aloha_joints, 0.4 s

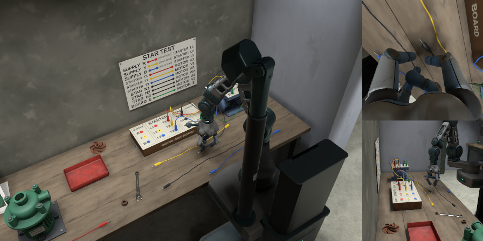R joints 38 -67 12 141 0 28 102, 411 23 833, 0 0 -100, 31 -95 0, 0, tips 0 -35 157, 20 0 157, 0 -24 98, -20 0 157. Torso joints 570. Base. Camera -532 624 2006, 67 -32 -67, -49 -87 -7
[0.660, -1.175, 0.203, 2.457, 0.000, 0.480, 1.773, 0.00, 0.000, -0.035, 0.157, 0.020, 0.000, 0.157, 0.000, -0.024, 0.098, -0.020, 0.000, 0.157, 0.570, 0.000, 0.000, 0.000]

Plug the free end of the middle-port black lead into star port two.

[0.715, -1.164, 0.390, 2.330, -0.067, 0.409, 1.777, 0.00, 0.000, -0.035, 0.157, 0.020, 0.000, 0.157, 0.000, -0.024, 0.098, -0.019, 0.000, 0.156, 0.570, 0.000, 0.000, 0.000]
